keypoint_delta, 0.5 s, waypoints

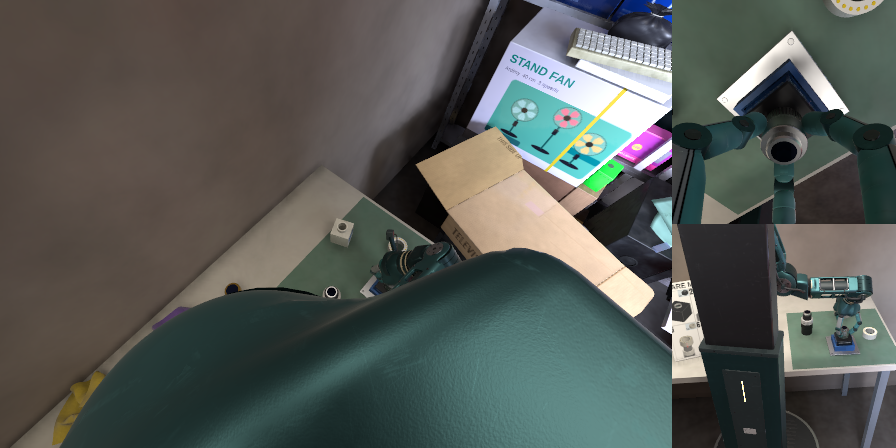R 154 833 254, 0 100 1, 94 0 -34, 36, tips 0 -26 153, 22 13 153, -23 13 153. Base. Camera 915, 0 89 46, 100 0 0

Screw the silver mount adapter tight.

R501500501535501513464500482t500511495i485491493m515491492
